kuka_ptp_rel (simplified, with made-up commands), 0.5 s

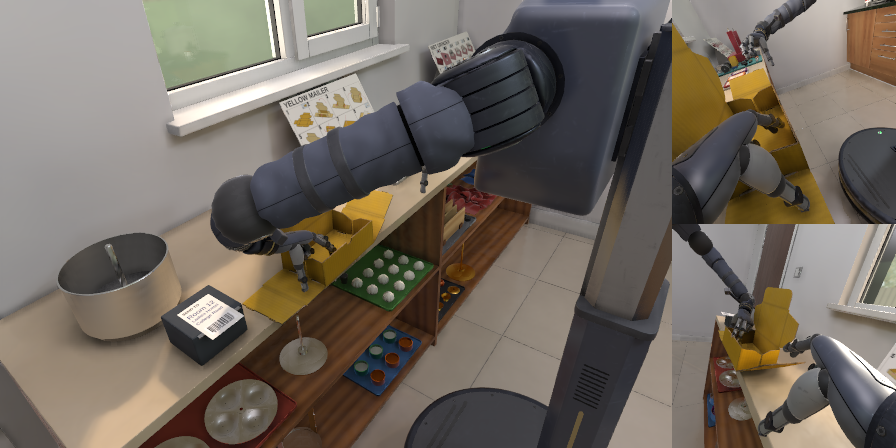R joints 4 46 -16 81 128 -62 -75, 450 -248 883, 1 68 -73, 56 60 56, 96, tips 15 -12 123, 24 106 124, 7 106 125, -10 41 66, -22 39 60. L joints 63 35 -104 64 -33 59 94, 457 133 816, -37 -22 -91, -5 98 -21, 96, tips 15 12 123, 24 -106 124, 6 -106 125, -10 -40 66, -22 -38 60. Torso joints 777. Base. Camera -120 715 1433, 56 -64 -52, -78 -62 -8

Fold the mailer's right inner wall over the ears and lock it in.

R: PTP_REL {A1 5.06, A2 -9.73, A3 -2.85, A4 -16.03, A5 -0.98, A6 -5.82, A7 -9.39}
L: PTP_REL {A1 0.01, A2 0.05, A3 -0.01, A4 0.11, A5 -0.02, A6 -0.07, A7 0.02}
L: SET_little({little_x -1.1, little_y 0.6, little_z 0.3})
